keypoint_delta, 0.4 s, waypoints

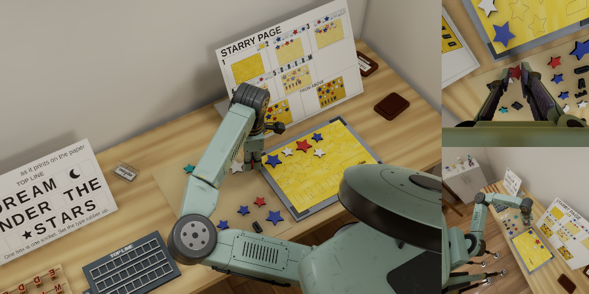R 25 1231 867, -1 100 0, 13 0 -99, 22. Base. Camera 2147, -4 80 60, 100 5 0

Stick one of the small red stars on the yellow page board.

R588507508497501495505501508 B500500500
